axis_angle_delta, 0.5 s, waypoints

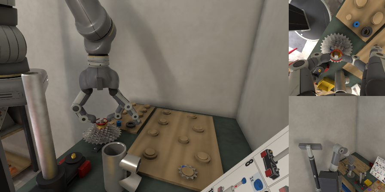R 340 -219 85, 0 1 -100, 98 -18 0, 32, tips 0 -30 158, 30 111 168, 0 25 160, -30 111 167. Camera 259 -678 320, 43 85 -31, 90 -44 4

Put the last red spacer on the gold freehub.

position: 0.0 0.0 -0.5; rotation: -0.66 -0.64 -0.39 0.3; gripper: 1.7; thumb: 0.0 0.1 -0.1; index: 0.0 0.5 -0.4; middle: 0.0 -0.2 -0.1; ring: 0.0 0.0 0.0
